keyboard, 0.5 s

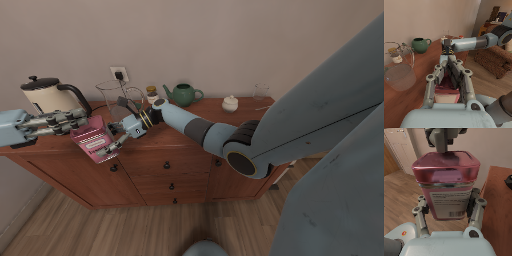R -292 301 267, -82 21 -53, -54 0 84, 72. L -285 195 273, 83 13 54, 54 0 -84, 0. Camera 1221, 0 66 76, 100 0 0

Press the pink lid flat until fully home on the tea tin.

R> x10 L> a7 f20
